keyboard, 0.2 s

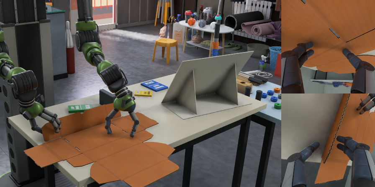R -331 717 1327, 59 80 7, 78 -55 -30, 45, tips 0 -31 145, 12 30 146, -12 31 147. L -57 732 1361, -11 91 -40, 99 5 -14, 76, tips 0 47 145, 12 -46 147, -12 -46 147. Base. Camera 1555, 1 38 92, 100 -3 0

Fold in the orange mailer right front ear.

R> d14 r11 s17 k1 q11 l2
